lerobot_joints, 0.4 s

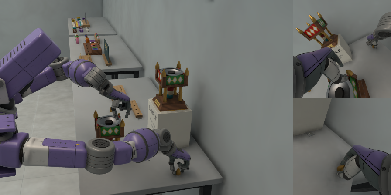R joints 115 25 -93 51 66 -50 40, 746 -187 18, 0 0 -100, 100 -5 0, 12, tips 15 29 124, 16 67 125, 6 43 74, -10 40 66. L joints 136 26 -87 102 66 -90 80, 567 26 214, 2 1 -100, -100 -9 -3, 17, tips 15 -25 124, 16 -69 125, 6 -44 71, -10 -40 65. Torso joints 336. Base. Camera 159 -1123 833, 38 83 -40, 91 -41 2
{"right_j1.pos": 115.3, "right_j2.pos": 25.0, "right_j3.pos": -93.4, "right_j4.pos": 51.4, "right_j5.pos": 66.2, "right_j6.pos": -49.7, "right_j7.pos": 39.5, "right_grip.pos": 12, "right_thumb_x.pos": 15.3, "right_thumb_y.pos": 28.7, "right_thumb_z.pos": 124.2, "right_index_x.pos": 15.6, "right_index_y.pos": 67.1, "right_index_z.pos": 124.9, "right_middle_x.pos": 6.4, "right_middle_y.pos": 43.5, "right_middle_z.pos": 74.2, "right_ring_x.pos": -9.8, "right_ring_y.pos": 40.1, "right_ring_z.pos": 66.5, "left_j1.pos": 136.5, "left_j2.pos": 26.1, "left_j3.pos": -87.4, "left_j4.pos": 102.4, "left_j5.pos": 66.0, "left_j6.pos": -89.8, "left_j7.pos": 80.3, "left_grip.pos": 18, "left_thumb_x.pos": 14.8, "left_thumb_y.pos": -24.7, "left_thumb_z.pos": 124.0, "left_index_x.pos": 15.5, "left_index_y.pos": -68.8, "left_index_z.pos": 125.0, "left_middle_x.pos": 6.4, "left_middle_y.pos": -44.3, "left_middle_z.pos": 71.0, "left_ring_x.pos": -9.8, "left_ring_y.pos": -40.0, "left_ring_z.pos": 65.4, "t1.pos": 335.7, "forward.pos": 0.0, "left.pos": 0.0, "turn_left.pos": 0.0}

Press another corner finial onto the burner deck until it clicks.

{"right_j1.pos": 115.3, "right_j2.pos": 25.0, "right_j3.pos": -93.4, "right_j4.pos": 51.3, "right_j5.pos": 66.2, "right_j6.pos": -49.7, "right_j7.pos": 39.5, "right_grip.pos": 4, "right_thumb_x.pos": 15.3, "right_thumb_y.pos": 34.7, "right_thumb_z.pos": 124.3, "right_index_x.pos": 15.7, "right_index_y.pos": 62.9, "right_index_z.pos": 124.9, "right_middle_x.pos": 5.6, "right_middle_y.pos": 43.6, "right_middle_z.pos": 73.9, "right_ring_x.pos": -9.8, "right_ring_y.pos": 40.4, "right_ring_z.pos": 66.2, "left_j1.pos": 136.6, "left_j2.pos": 38.5, "left_j3.pos": -87.1, "left_j4.pos": 103.5, "left_j5.pos": 67.2, "left_j6.pos": -86.6, "left_j7.pos": 71.1, "left_grip.pos": 17, "left_thumb_x.pos": 14.6, "left_thumb_y.pos": -24.8, "left_thumb_z.pos": 124.0, "left_index_x.pos": 14.5, "left_index_y.pos": -68.8, "left_index_z.pos": 125.0, "left_middle_x.pos": 6.4, "left_middle_y.pos": -44.3, "left_middle_z.pos": 73.3, "left_ring_x.pos": -9.8, "left_ring_y.pos": -39.8, "left_ring_z.pos": 64.8, "t1.pos": 335.4, "forward.pos": 0.0, "left.pos": 0.2, "turn_left.pos": 0.0}
